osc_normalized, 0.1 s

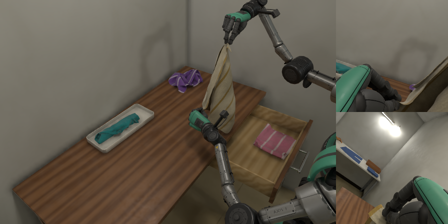R 578 -139 1268, 12 57 -81, 8 81 58, 0, tips 13 44 124, 23 45 124, 6 53 126, -10 43 56, -22 42 51. L 633 -39 955, 34 -87 -35, -92 -24 -29, 0, tips 14 -43 125, 23 -50 126, 6 -48 125, -10 -43 56, -22 -42 51. Base. Camera 166 796 1708, 49 -61 -62, -80 -60 -4

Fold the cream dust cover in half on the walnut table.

[-0.001, -0.035, -0.010, -0.027, -0.013, -0.026, 1.00, 0.000, 0.000, 0.000, 0.000, 0.000, 0.000, 0.000, 0.000, 0.000, 0.000, 0.000, 0.000, 0.000, 0.000, 0.000, -0.005, 0.075, 0.035, 0.070, -0.023, 0.016, 1.00, 0.000, 0.000, 0.000, 0.000, 0.000, 0.000, 0.000, 0.000, 0.000, 0.000, 0.000, 0.000, 0.000, 0.000, 0.000, 0.000, 0.000, 0.000]
